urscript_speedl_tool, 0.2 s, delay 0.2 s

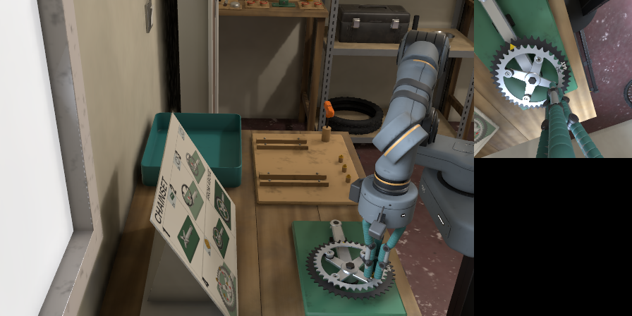R 287 725 833, -1 100 0, 95 1 32, 7. Base. Camera 799, 1 49 87, 100 -2 0

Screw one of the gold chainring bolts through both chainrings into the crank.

speedl(in_tool([0.000, 0.000, 0.000, 0.01, 0.00, 1.57]), a=5)
rq_move(255)
set_base([0.000, 0.000, 0.00])
